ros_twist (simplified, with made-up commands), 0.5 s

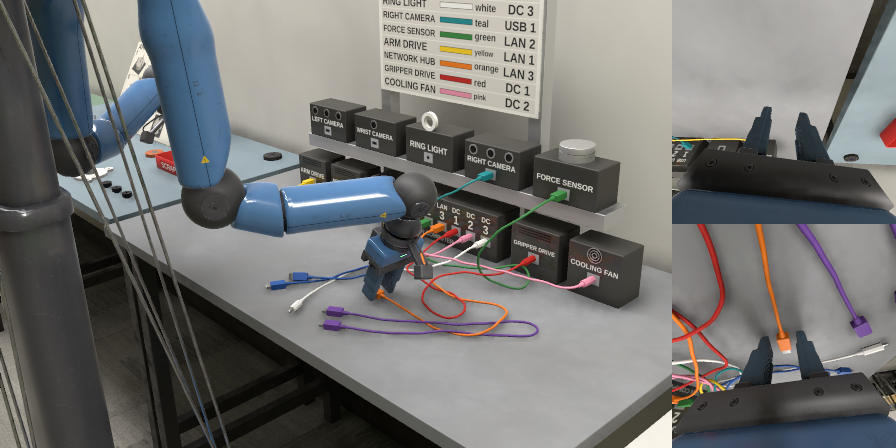R 377 -281 20, 2 43 -90, -100 3 0, 34. L 391 328 116, 34 -8 -94, 23 97 0, 34. Base. Camera -462 -1209 654, 58 72 -38, 76 -64 -5

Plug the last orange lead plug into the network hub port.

right_twist: {linear: {x: -0.001, y: 0.000, z: -0.003}, angular: {x: 0.00, y: 0.00, z: 0.00}}
right_gripper: {position: 0.000}
left_twist: {linear: {x: 0.000, y: 0.000, z: 0.000}, angular: {x: 0.00, y: 0.00, z: 0.00}}
left_gripper: {position: 0.034}
cmd_vel: {linear: {x: 0.000, y: 0.000}, angular: {z: 0.000}}
